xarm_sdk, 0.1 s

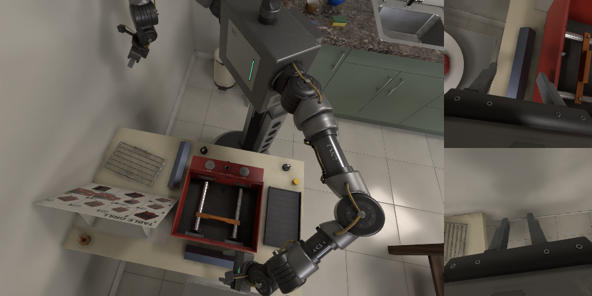R 494 -356 265, 46 -30 -84, -54 -84 0, 33. L 497 598 134, 44 -35 -83, -62 -79 0, 74. Base. Camera 525 540 1027, -24 -37 -90, -89 46 5
right.set_servo_cartesian([494.0, -355.6, 265.1, -180.0, -32.9, -33.0])
right.set_gripper_position(255)
left.set_servo_cartesian([496.9, 598.2, 134.5, 180.0, -34.3, -38.0])
left.set_gripper_position(574)
base.move(0.0, 0.0, 0.0)

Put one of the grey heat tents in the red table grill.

right.set_servo_cartesian([493.9, -355.6, 265.2, -180.0, -32.9, -33.0])
left.set_servo_cartesian([497.5, 600.0, 127.7, 179.8, -33.9, -38.0])
base.move(-0.1, 0.0, 0.0)
